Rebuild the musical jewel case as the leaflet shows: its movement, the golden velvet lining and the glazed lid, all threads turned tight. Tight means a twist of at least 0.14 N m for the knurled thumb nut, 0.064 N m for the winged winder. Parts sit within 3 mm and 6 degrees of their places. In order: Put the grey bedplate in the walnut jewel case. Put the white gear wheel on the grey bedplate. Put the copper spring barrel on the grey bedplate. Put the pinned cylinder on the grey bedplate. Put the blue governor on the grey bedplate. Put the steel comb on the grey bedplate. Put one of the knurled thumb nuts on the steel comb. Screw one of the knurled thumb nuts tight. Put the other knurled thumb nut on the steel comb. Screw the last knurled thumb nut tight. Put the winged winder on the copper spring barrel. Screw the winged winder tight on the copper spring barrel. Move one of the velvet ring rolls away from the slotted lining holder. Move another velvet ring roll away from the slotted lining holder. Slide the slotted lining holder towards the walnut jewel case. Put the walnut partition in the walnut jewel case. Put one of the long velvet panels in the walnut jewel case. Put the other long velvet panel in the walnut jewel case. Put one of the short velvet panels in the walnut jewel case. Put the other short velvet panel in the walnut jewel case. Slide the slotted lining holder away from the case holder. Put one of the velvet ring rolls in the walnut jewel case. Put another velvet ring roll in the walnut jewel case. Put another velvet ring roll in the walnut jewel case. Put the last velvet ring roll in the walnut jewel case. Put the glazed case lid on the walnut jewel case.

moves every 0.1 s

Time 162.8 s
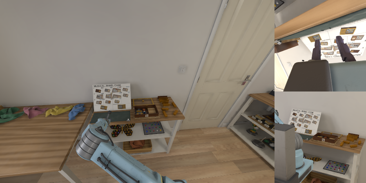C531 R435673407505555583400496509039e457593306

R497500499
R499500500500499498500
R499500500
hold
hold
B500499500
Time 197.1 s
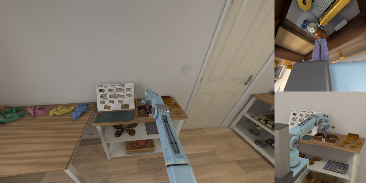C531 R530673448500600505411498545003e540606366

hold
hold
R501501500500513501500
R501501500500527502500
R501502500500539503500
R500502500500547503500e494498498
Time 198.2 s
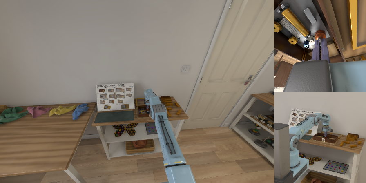C531 R530673448499600504530496595003e536606365

R501502501501554503500
R501502501500553503500
R501502501500554503500
R501502501501554503500
R501502501501554503500
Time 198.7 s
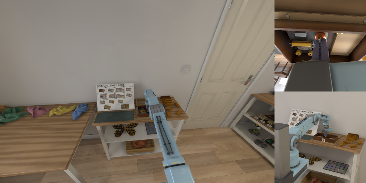C531 R530673448499600505593499536003e534606365

R501502501500554503500
R502502501499554503500
R502502501500553503500
R502502501500554503500
R502502501499554504500
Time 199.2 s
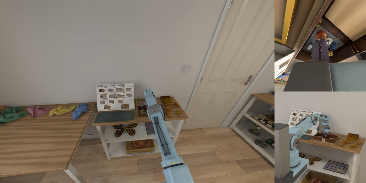C531 R530673448501600505575503434003e531607365

R502502500499553504500
R502502500500554505500
R502502500500554505500
R502502500500554505500
R502502500500554504500
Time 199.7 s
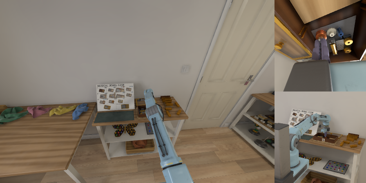C531 R530673448500600505495505400003e530609365

R502502500500554504500
R502502500501554504500
R502502500501553503500
R502502500501554503500
R501502500501554503500
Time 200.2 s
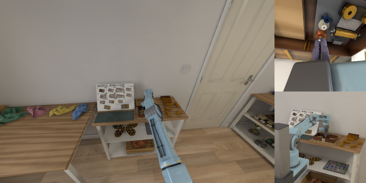C531 R530673448500600504409501459003e529611365

R501502500501550503500e490501499
R501502500500543503500
R501502500500530502500
R501502500501514501500
hold
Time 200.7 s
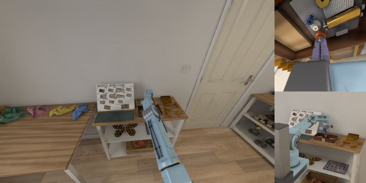C531 R531673448499600505401499512003e526611365

hold
R500500500500500500500
hold
hold
hold
R500500500500500500500
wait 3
R500500500500500500511
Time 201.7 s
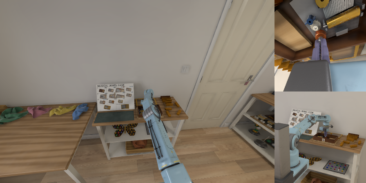C531 R530673448500600505401499513003e526612365

hold
hold
hold
hold
R501496500
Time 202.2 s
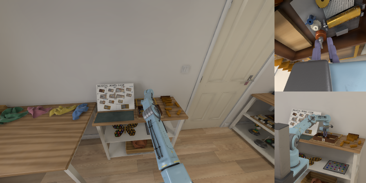C531 R531673448500600505401499513017e526612365

R504489499
R504488499501495500500
R501494500501486500500
R499500501500473499500
R500500502500459498500
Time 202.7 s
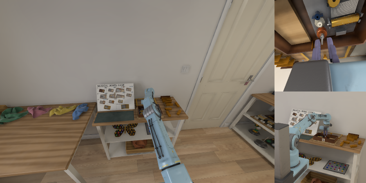C531 R531670448499600505401500483017e526608364

R500500502500451497500
R499500501501448497500
R499500501500448497500
R499499501500448497500
R499500502500449497500
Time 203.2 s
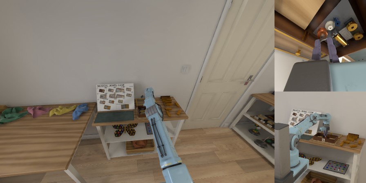C531 R531670449499600505458504410017e530609365

R498500501501448497500
R498501500500448497500
R498500500500448497500
R498500500500449497500
R498500499501449497500
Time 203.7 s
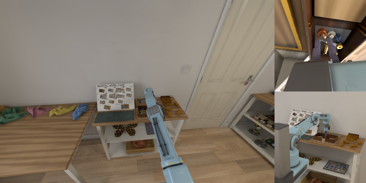C531 R530670449499600505551505414017e531609365

R498500499501448497500
R498500498500449497500
R499500498500448497500
R499500498500448497500
R499500497501447497500
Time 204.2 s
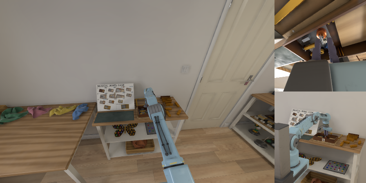C531 R529670448499600505600501494017e532606365

R498501497501446497510
R499499496501446497500
R500500497500447497500
R502500496500446497500
R502501496501446497500
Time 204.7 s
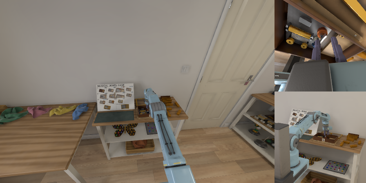C531 R529670446499600505558497581027e534601364

R503500496501445497500
R505500497501446497500
R505500499500447497500
R506500499500448497500
R506501501501449497500
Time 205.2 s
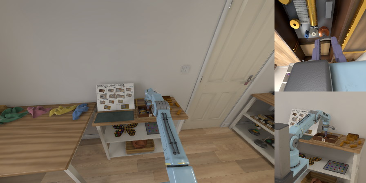C531 R532670445499600505464495593027e539598364

R505500502501450497500
R504500503500454497500
R503500503500464498500
R502502502500476499500
R501510501500489500500
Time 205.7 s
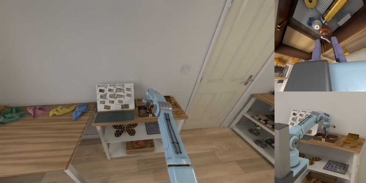C531 R533671446499600505414497551027e542600364

R498514502500497500500
R494509505
R491503505500500500473
hold
R498500501
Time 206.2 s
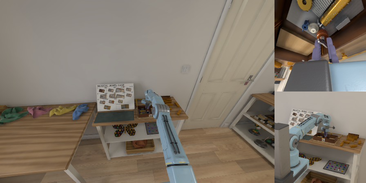C531 R531674448499600505413497550013e540606366

hold
hold
hold
hold
hold
R503491498500501500510
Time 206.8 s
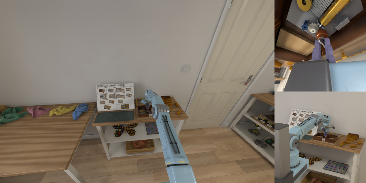C531 R531674448500600505413497550011e540606366

R506484496
R505485496
hold
hold
R501499500
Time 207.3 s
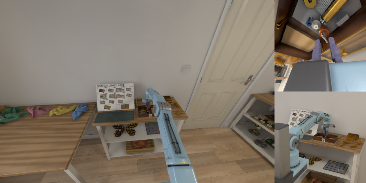C531 R533670446500600505414497551021e541600365

hold
hold
hold
R499500499500507501500
R497499498500517501500
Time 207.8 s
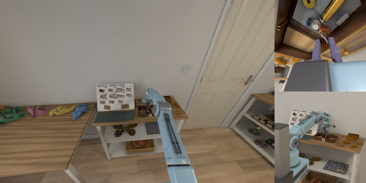C531 R533669446499600505418497557021e542600364

R496499497500532502500e492493498
R496500497500544502500
R496500498500550503500
R496500498500551503500
R495500499499551503500
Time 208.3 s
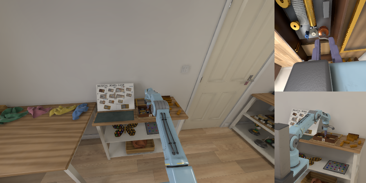C531 R530669445499600505488495599021e537597363

R495500500499552503500
R496501501500554503500
R495500502500553502500
R496499503499553503500
R496500504499554503500
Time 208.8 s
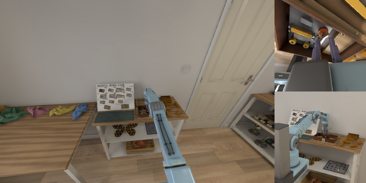C531 R528669446499600505577497564021e533599363

R498500504500553503500
R498500504500553503500
R500500504499549503500
R500501503499537502500
R500502502500523501500
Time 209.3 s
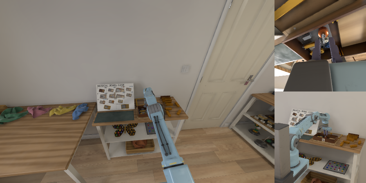C531 R527669448499600505599501486021e531605364

R500505501500510500500
R500510501
R500511501
R501507500
R505505499
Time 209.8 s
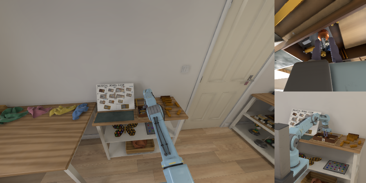C531 R528673448500600505598501481021e531608365

R507503499500500500479
R505501499
hold
hold
hold
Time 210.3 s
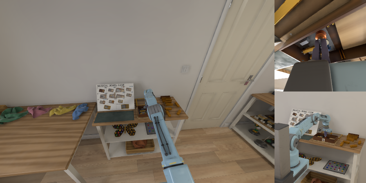C531 R530673448500600505598501481003e532607365

hold
hold
hold
R500502500500512501500
R500502501500525502500
R500502501500538502500
